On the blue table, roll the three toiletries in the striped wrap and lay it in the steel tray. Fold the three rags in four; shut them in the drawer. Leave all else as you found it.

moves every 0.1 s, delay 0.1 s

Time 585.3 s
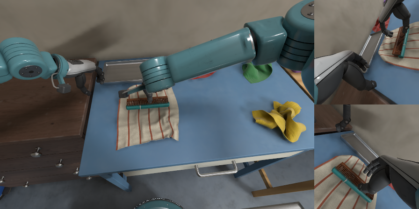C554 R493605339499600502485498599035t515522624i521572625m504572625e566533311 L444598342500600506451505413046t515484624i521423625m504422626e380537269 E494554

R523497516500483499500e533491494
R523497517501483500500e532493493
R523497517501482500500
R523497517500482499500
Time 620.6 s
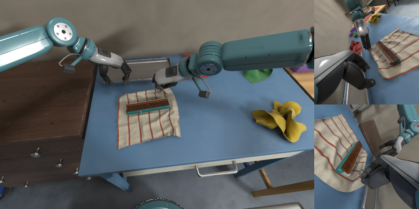C554 R507606349495593537400494503000t515542622i521555624m504553623e592534304 L463598349501600501405501470034t515478624i521428625m504428625e398545287 E494554

R499506508489500499500
R499506507491500499500 L498500502500499500500
R500506506492500499500 L499500502500498500500
R500507506492500499500 L499501501
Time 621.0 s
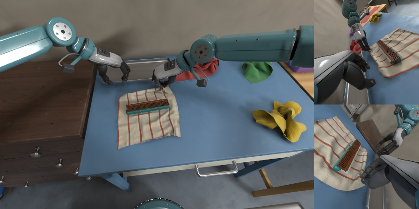C554 R506608353497597522400496504000t515542622i521555624m504553623e588538306 L462599350501600501405501469034t515478624i521428625m504428625e398545287 E494554

R501507506492500499500 L499501501500499500500
R500507506492500499500 L499501501500499500500
R500507506493500500500 L499501501
R500506504494500500500 L499501501500499500500
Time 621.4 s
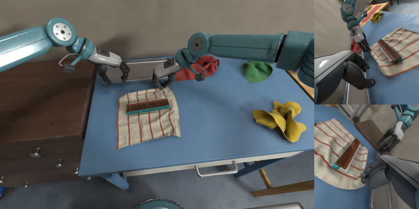C554 R507611355498599510400497504000t515542622i521555624m504553623e583543307 L462599351501600500406501467034t515478624i521428625m504428625e398545286 E494554

R500504503495500500500
hold
hold
hold
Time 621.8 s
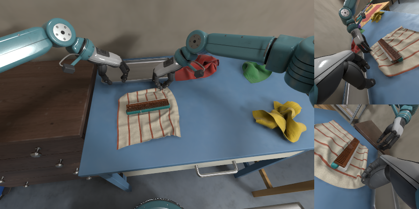C554 R506613356497600503400497504000t515542622i521555624m504553623e580546308 L462599351501600500406502466034t515478624i521428625m504428625e398546286 E494554

hold
R501500500t501505498i499495498m500501500
R502500501t500496500i500503500m500507501
Rt500485502i500512501m500514502e499495501
R502500500t500482502i500515501m500515501
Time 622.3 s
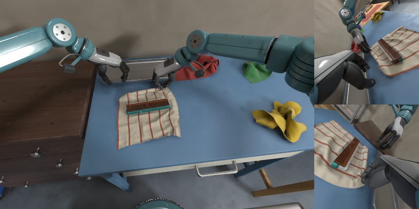C554 R507613356498600504400497504001t515540622i521556624m504557624e580546308 L462599351501600500406501466034t515478624i521428625m504428625e398546286 E494554

R501499500i500512501m500510501
R501500500500501499500t500493501
R501500501
R501499500500500500500
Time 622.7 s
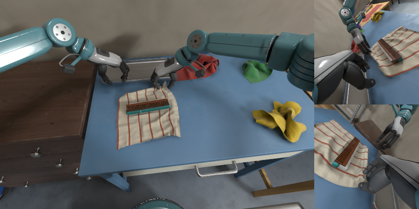C554 R508613356498600504400498505031t515524624i521570625m504570625e580545308 L462599351501600500406501466034t515478624i521428625m504428625e398546286 E494554

R502499500
hold
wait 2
R500498500t500498500i500502500m500502500 L500500500500499500500t500501500i500499500m500499500
R500495500 L500500500500497500500
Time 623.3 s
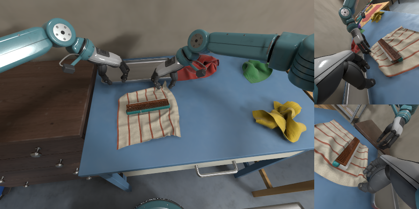C554 R508613356498600504400498504032t515523625i521570625m504570625e580545308 L462599351501600500406501466034t515478624i521428625m504428625e398546286 E494554

R500491500m500502500 L501500500500495500500
R500489500 L502499499500495500500
R500489500500501501500 L502499499500494499500
R500490500499504501500 L502499499500491498500
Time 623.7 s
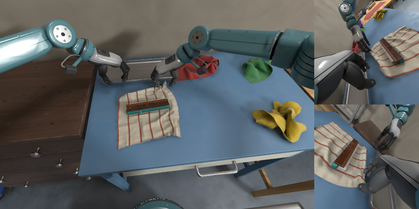C554 R508610356498600504400498504035t515522625i521572625m504572625e581543308 L462599351501600501408501461036t515479624i521428625m504427625e397545286 E494554

R500490500498510502500 L503500499500488497500
R500491500497515504500 L504499499500485496500e492493495
R500491499497517505500 L504499499499484495500
R501491500497517505500 L504499499499484495500
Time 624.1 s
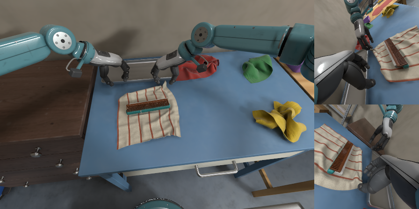C554 R508605356495600502402495518035t515522625i521572625m504572625e585540307 L464599351505600501416505446036t515479624i521428625m504427625e395544284 E494554

R500491499496517505500 L504500499499484495500
R500492500496518504500 L505499499499484496500
R499494499496518504500e502477498 L505500499498483496500
R499495499496518504500e498474499 L505500499497483495500
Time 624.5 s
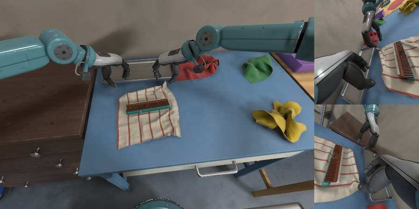C554 R508602356488599499410490542036t515522625i521572625m504572625e589534305 L466599350512599501432509427036t515479624i521428625m504427625e392542283 E494554

R498497499496518503500e496476499 L504501499497483495500
R498499499496518503500e493479500 L504502499497483496500
R497500498496517503500e493483500 L505502499496483496500
R497500498495517503500 L506501498496483496500
